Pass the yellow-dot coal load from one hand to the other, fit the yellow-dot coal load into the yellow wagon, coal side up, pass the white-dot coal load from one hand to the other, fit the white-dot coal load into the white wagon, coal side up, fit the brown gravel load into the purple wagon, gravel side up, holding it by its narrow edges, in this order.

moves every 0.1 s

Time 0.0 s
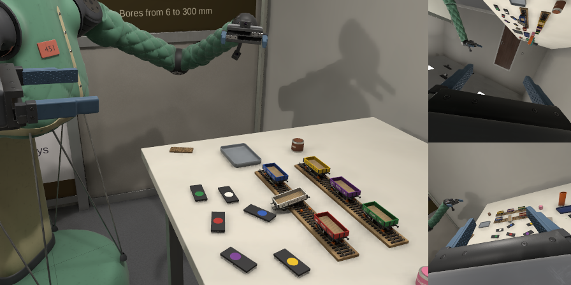C524 R457543385587507549548508413110e359646399 L522557550493507401600507493110e459605698

R499499501500500500460 L499499501500500500468
R499499501498500500460 L499499499501501499500
R500500501494501500460 L500500496501504499500
R504502501489501501460 L502502489502506498500
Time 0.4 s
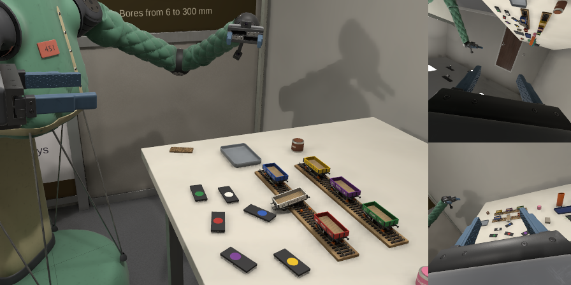C524 R458544385587510548548503412074e359646398 L523557549489508401599506490078e461605696

R508505501484501502460 L506504481503508498500
R514508501479501502500 L509505472504510497500
R519512502475501503500 L512508465505512496500
R524515503474500503500 L514509460505512496500
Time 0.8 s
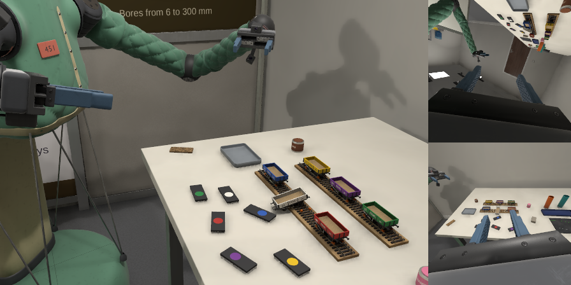C524 R465548385587528541547478415045e356640391 L527561536475515404597503475078e473608682

R525516504473499504500e497479479 L515509457505512497500
R527517505473498505500 L515510456505512497500
R529517505472497505500 L516509456504512496500
R529518504473496506500 L516509457504512496500
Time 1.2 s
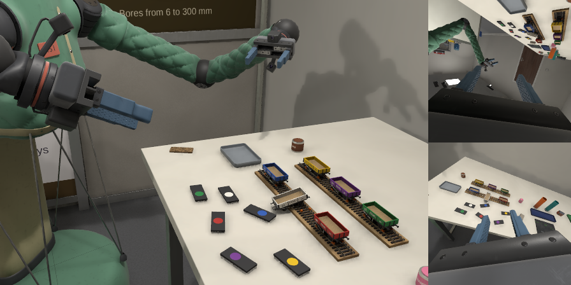C524 R477557387583547530553450431045e354630382 L534565517459522412591500458078e488608660

R530518505474495507500 L516509457504512497500
R531519505474493508500e508462473 L516510456504512497500
R531519505475492508500e513462476 L516510457504512497500
R531519504475491509500e517461477 L516509458503512497500
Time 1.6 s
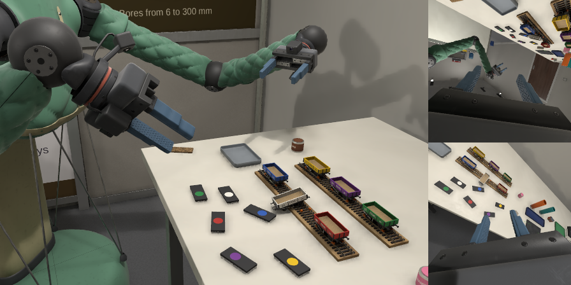C524 R491566388574565517565437459045e356614371 L541570498444529422581500442078e500604636

R531519504476491509500e522463480 L515508460503512497500
R531519504476490510500e530468484 L513507464503512497500
R531520504477489511500e536474489 L512505467503511497500
R532520504478488512500e543481495 L510506474503510497500
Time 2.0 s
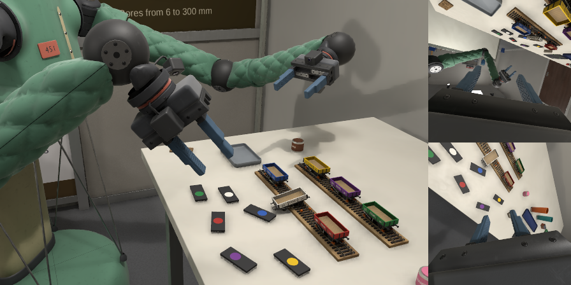C524 R503574389563578504578438488045e366600364 L547573484434533433571500430078e508597614

R531520504479487513500e547488501 L507504480502508498500
R531520505480486514500e550491505 L505502487501507498500
R531521504481486514500e550494508 L502500494501505498500
R531522503481486515500e550495511 L500499498501503499500
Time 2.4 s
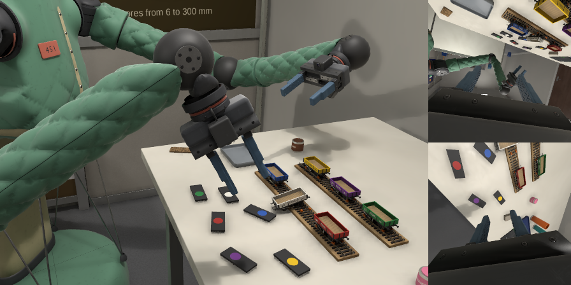C524 R516584390547588491587456519045e384595364 L549575478428536441563500423078e511592603

R530523503482485516500e550495513
R527521502484486516500e545495513
R524521501486487515500e540491511
R519518500489488513500e530483505
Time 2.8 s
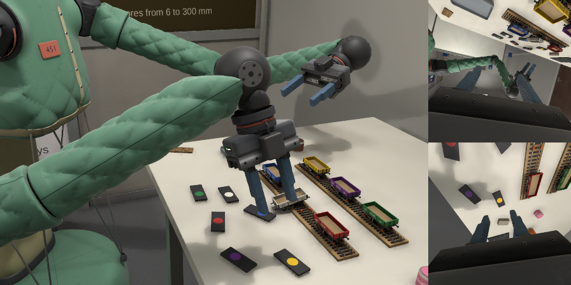C524 R529595390527593476587487547045e401591368 L550575477427537442562500422078e511591602

R514516499491490511500e524484504
R509513497494493508500
R506511499497496505500
R503507499
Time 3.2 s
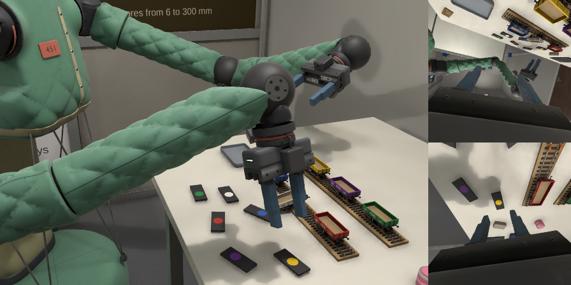C524 R533601389519594471583500556045e407587369 L549575477427537442563500422078e511591602

L499498501
hold
hold
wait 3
R499497502 L499497501
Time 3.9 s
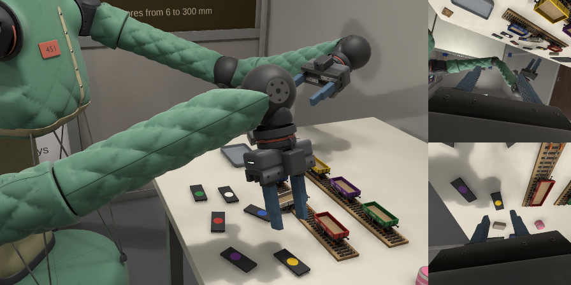C524 R534602389519594471583500555045e407587369 L550575477427537442563500422078e511591602

R498496502 L498497502
hold
hold
hold
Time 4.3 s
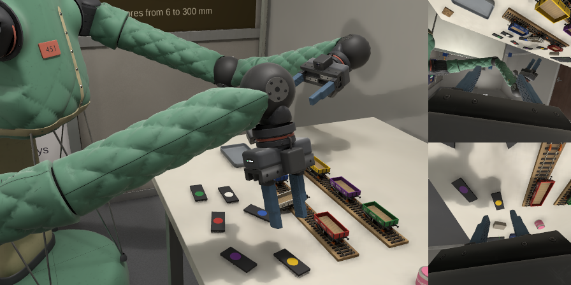C524 R533601389519594471583500555045e407587369 L549575478427537442563500422078e511591602

R501503498
R502508495
R503515493
R503520493
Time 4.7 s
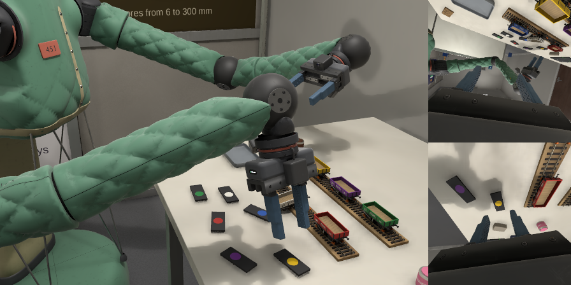C524 R534606387519594471583500555045e407588369 L549575478427537442563500422078e511591602

R503524494
R503524494
R503520495499500500500
R502515496
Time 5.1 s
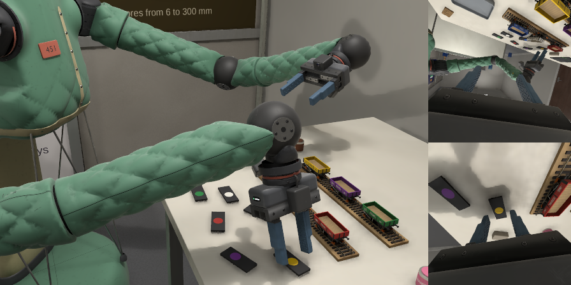C524 R536616384519594471583500555045e405590369 L549575478427537442563500422078e511591602

R501511498 L499498501
R500507499
R500503500
hold
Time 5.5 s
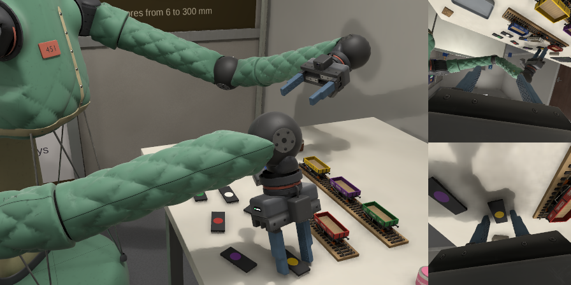C524 R536619383519594471583500556045e405591370 L549575478427537442563500422078e511591602

hold
R499498501500500500479
hold
hold
hold
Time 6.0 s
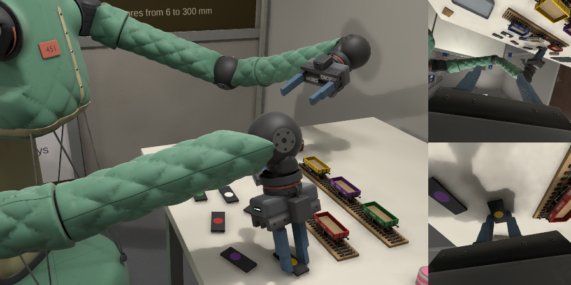C524 R536619383519594471583500556027e405591370 L549575478427537442563500422078e511591602

hold
hold
R500498501500500500496
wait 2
R499498501
hold
R499493502e506505505
R499485503
R498475508501500498500
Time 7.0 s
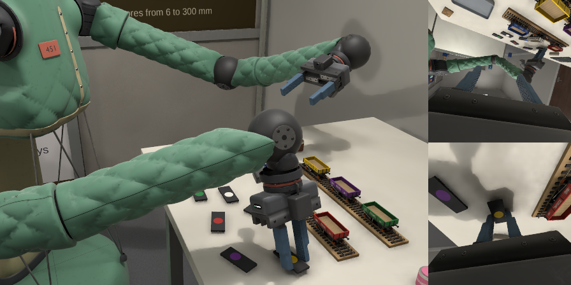C524 R536617384519594471583500556027e405592370 L549575477427537442563500422078e511591602

R497465515502500494500
R496461525505500488500
R495460536508501481500
R494462542511501476500e482513498
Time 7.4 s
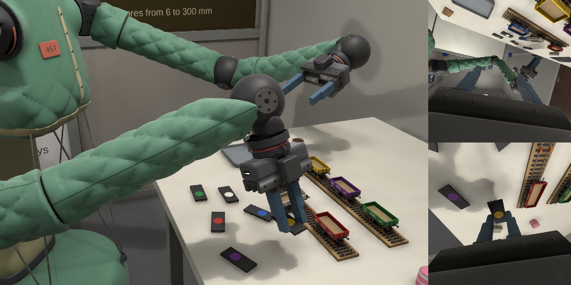C524 R535602393534591477582483554027e402590368 L549575478427537442563500422078e511591602

R495466546512500475500e482519501
R495471547513500475500e482522503
R495474549514499475500e481524504
R495476548515499475500e481526506 L498499500
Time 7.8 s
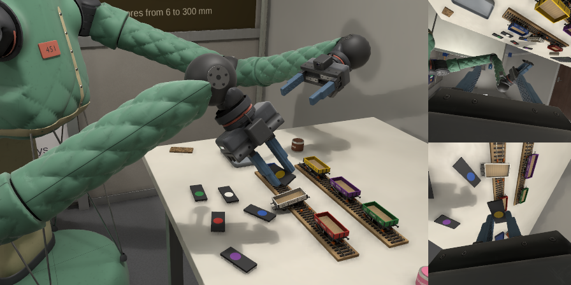C524 R533590412564576492570446548027e393597368 L549575478427537442563500422078e511591602

R495477548516498476500e484530510 L496499498
R496478548516497477500 L492499496
R496480549517497476500 L489499493
R497481548517496477500 L487499491
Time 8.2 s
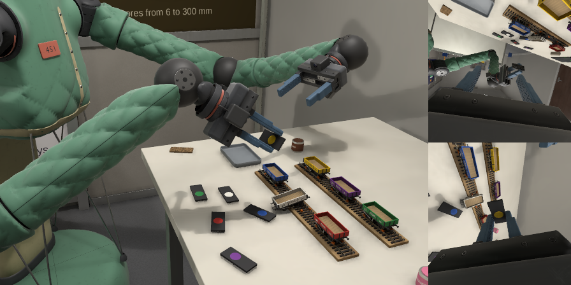C524 R531582431586551509546417533027e386609372 L547575475427537442563500422078e510592601

R497482549517495477500 L485499489
R498483546517495478500 L484499489
R499486543516495480500 L485498490
R501488537514495483500 L487498492
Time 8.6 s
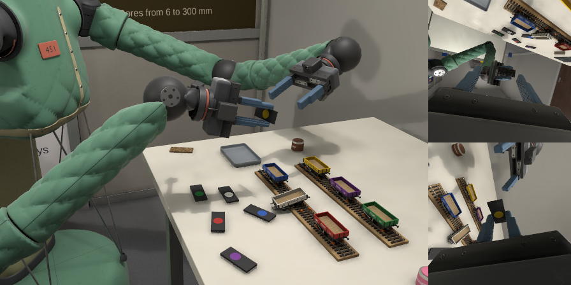C524 R530575450595519524517402514027e384628384 L541575471427537442563500422078e510594600

R503490531512495486500 L489498493
R505493523508496490500 L492499495
R507496517505497493500 L494498496
R505497511 L496498498
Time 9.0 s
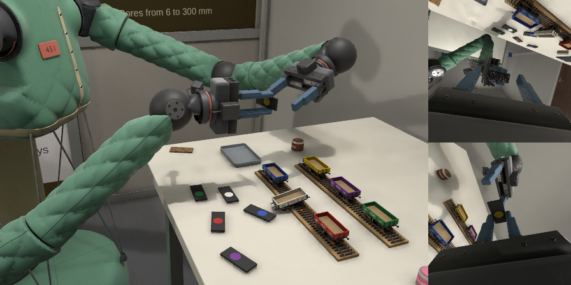C524 R533572460595501531501400501027e386638395 L537575468427537442563500422078e509595598

R502498505
hold
hold
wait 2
R500499502 L499498502
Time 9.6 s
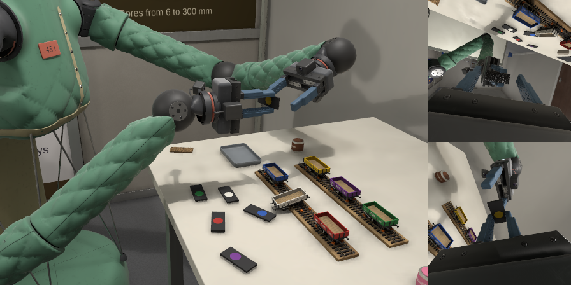C524 R533572461595500531500400501027e386639396 L537575467427537442563500422078e509595598

hold
hold
hold
L496499499
L492499496
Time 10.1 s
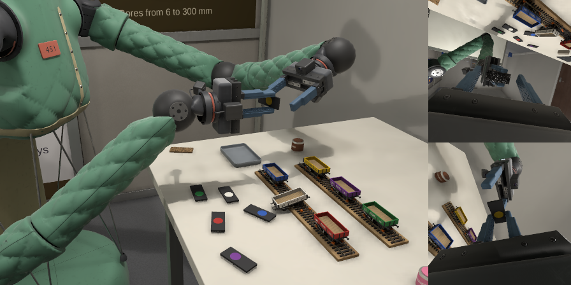C524 R533572461595500531500400501027e387639396 L537575467427537442563500422078e509595598

L490499493
L489499492
L491499494
L494499497
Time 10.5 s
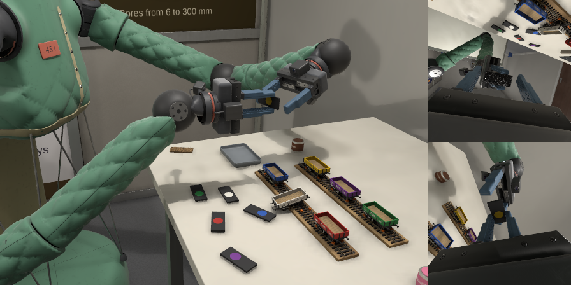C524 R533572461595500531500400501027e387639396 L533575464428537442563500422078e508597597

L496498499
hold
hold
L499499502500500500480
hold
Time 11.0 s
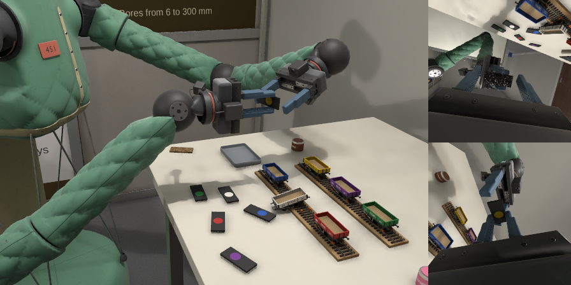C524 R533572461595500531500400501027e387639396 L532575464427537442563500422078e508597597

hold
L499498501
L499498501
hold
L499498501500501500496
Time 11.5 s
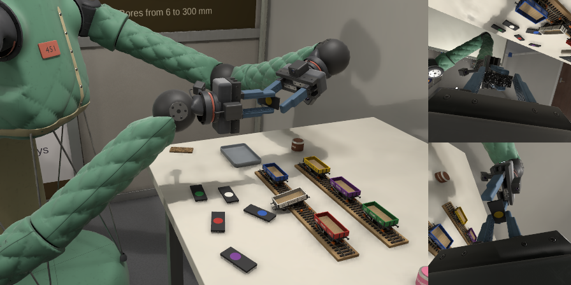C524 R533572461595500531500400501027e387639396 L532575463428537442563500422061e508597597

hold
L499498502500500500500
hold
R499499501500500500514
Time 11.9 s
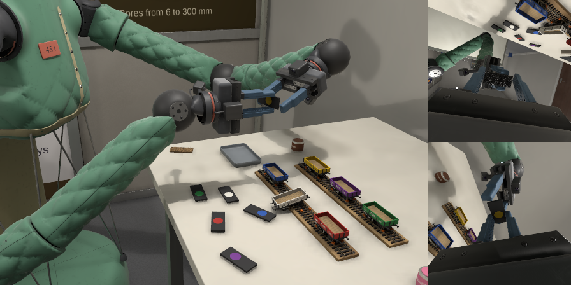C524 R533572461595500531500400501027e387639396 L532575464428537442563500422061e508597597

R499499501
L499498501
hold
R498498501 L500499502
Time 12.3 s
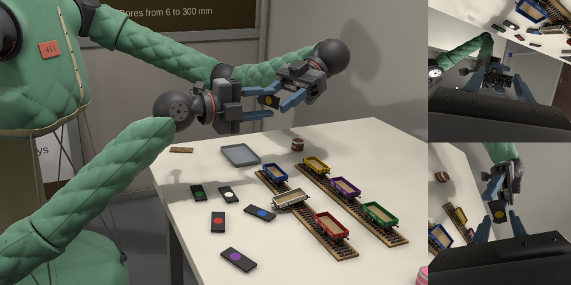C524 R533572461595500531500400500041e387639396 L532575464427537442562500422061e508597596

R493498496 L506499506
R486498491 L513500509500500499500
R478498485503500500500 L518502510503500493500
R474497481508499501500 L520506509506500486500
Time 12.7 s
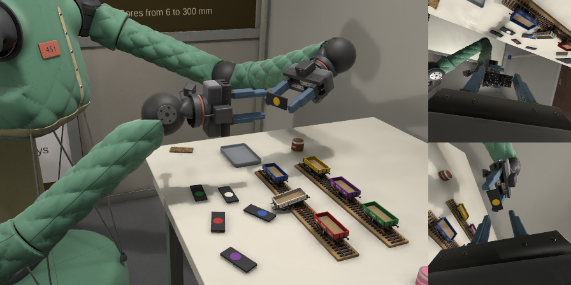C524 R527572456595500531501400497041e380638393 L538577466430543443562498422061e509594597

R475497482516498503500 L521508508509501480500e512467500
R480497486522498504500 L522511506510501477500e512465499
R485497491526497505500 L522511505511501475500
R489497493527496506500 L521513504512502475500
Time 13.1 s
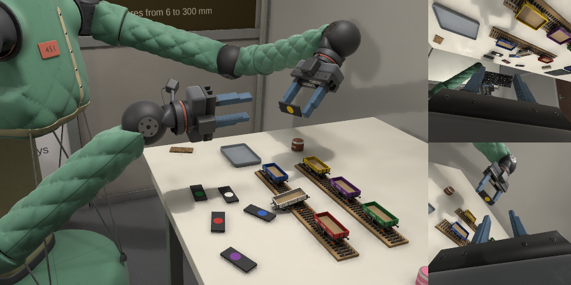C524 R519572450594495534508406466041e369641393 L547582469448571453559490420061e514581599

R491496495526496506500 L520512503512502475500
R492497496526496506500 L519511502513503475500
R494496498526496506500 L519511501513503475500
R495497499526496506500 L518511501514503476500
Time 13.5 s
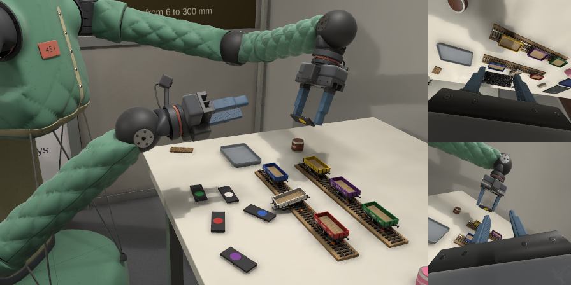C524 R516571448592490537519427434041e366647400 L556588469475592470551486415061e517569597

R496497500526495506500 L517512501514503477500
R497497500526494506500 L516512501515504477500
R498496500526494507500 L516512501515504477500e502475482
R498497501525494507500 L515512501515504478500
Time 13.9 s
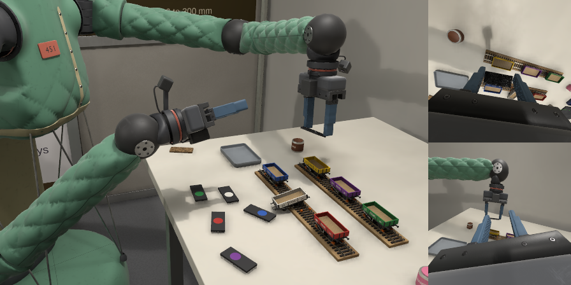C524 R515570447590485540531459414041e367654409 L563594469505599491542490410061e518559592

R499497502525493507500 L514512502515504479500
R499497501525493507500 L511513501514503481500
R500497502525493508500 L509512501512503484500
R499496502526492508500 L506512501510502488500
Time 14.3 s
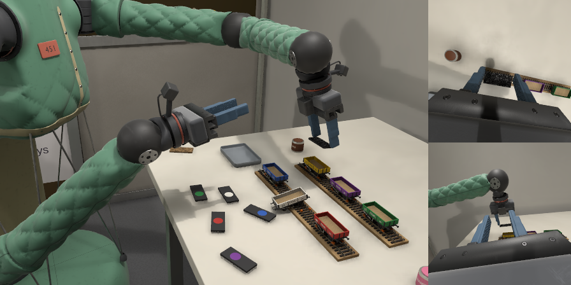C524 R515570447588479543543496410041e369659418 L568600469530595509536498407061e518552587

R500496503525492508500 L504510502507501492500
R500497503524492508500 L502508501503501496500
R500497503522492508500 L500504501
R500497502521492507500 L499501501500500500500
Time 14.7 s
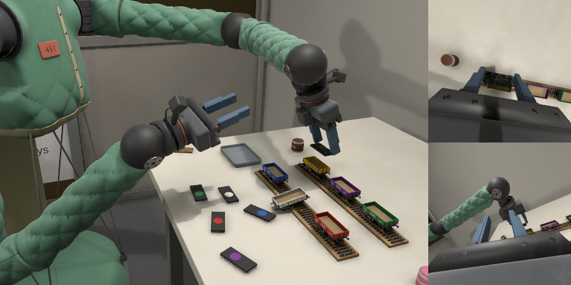C524 R516569448586475545551531420041e372663426 L569603469535593513535500406061e518552584

R500497502517493506500
R499498502514494505500
R499497502510496503500
R499498502507497502500
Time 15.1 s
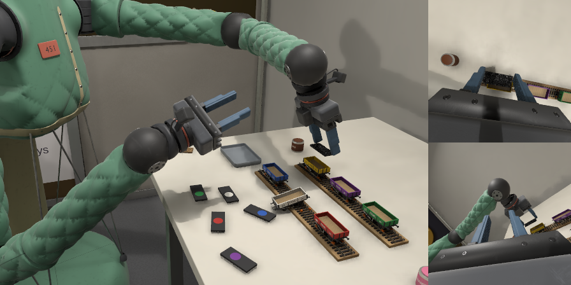C524 R516569448584471546554548431041e373665430 L569603469535593513535500406061e518552584

hold
hold
L497499499500500503500
L496500498499500506500
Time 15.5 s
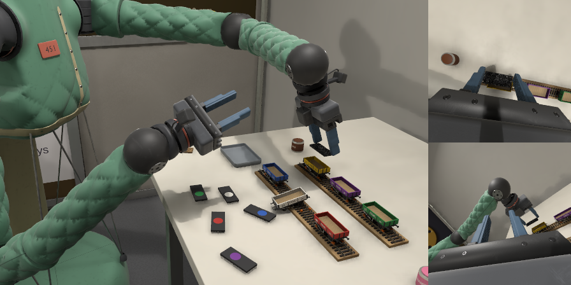C524 R516569448584471547555550433041e374665431 L568603468532594513535501406061e518552584

L495501496498501510500
L494503495498501513500
L493505495498501514500e496510486
L493506496498501512500e497508486
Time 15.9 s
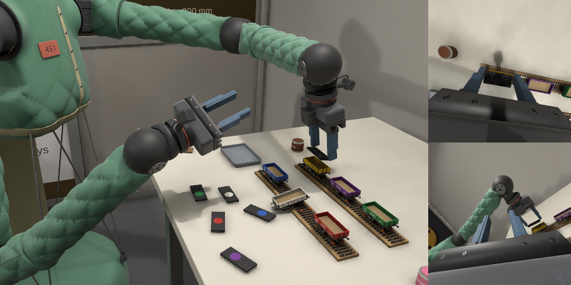C524 R516569448584471547555550433041e374665431 L566605466517598511534504406061e517555581

L496506498498500508500
L497507499499500504500
L498505500
L499503500
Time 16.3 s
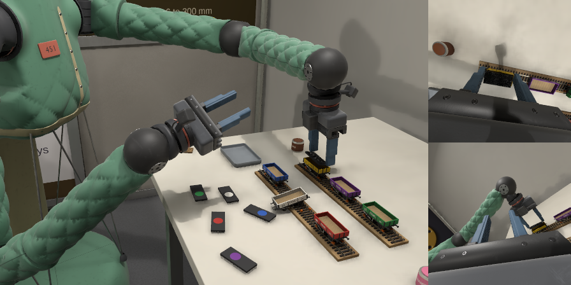C524 R516569448584471547555550433041e374665431 L565608465510599509533506406061e517558579

L499502501
L500502501
L500501500
L500499499499500500500
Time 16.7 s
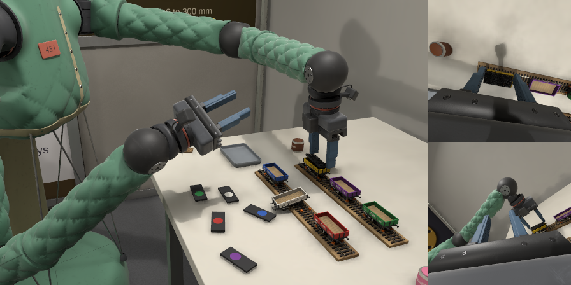C524 R516569448584471547555550433041e374665431 L566609465510599509533506406061e517558579

L499499500498500500500
L499500501497499499500
L499500501497499499500
L500499501497499499500
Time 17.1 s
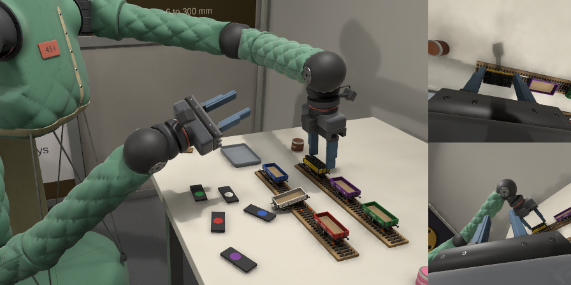C524 R516569448584471547555550433041e374665431 L565610465511599506534502406061e517560581

L501499502
L501499503499500499500
L500498502501500496500
L499498502502500493500
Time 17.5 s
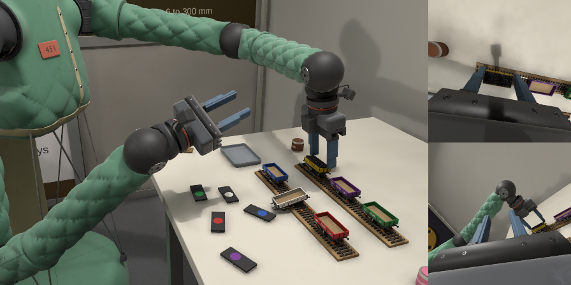C524 R516569448584471547555550433041e374665431 L566610465514599506534500406061e517560582

L498498501503500491500
L499498501503500491500
L499499501503500492500
L499499501503500492500
